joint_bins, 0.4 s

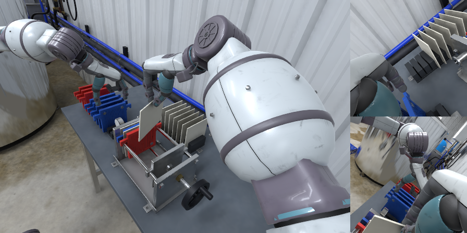R joints 132 53 -74 112 130 -66 -39, 611 -67 315, 0 23 -97, -13 96 23, 0, tips 22 48 153, 25 66 155, 9 56 79. L joints 128 70 -81 137 66 -78 61, 609 217 171, 1 0 -100, -99 14 -1, 61, tips 21 -2 153, 21 -114 154, 9 -54 93. Torso joints 277. Base. Camera 323 -443 605, 57 57 -59, 74 -66 9

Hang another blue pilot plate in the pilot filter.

128 129 128 129 128 128 128 0 128 128 128 128 128 128 128 128 128 128 128 128 128 128 128 128 132 128 128 128 128 128 128 128 128 128 128 128 128 128
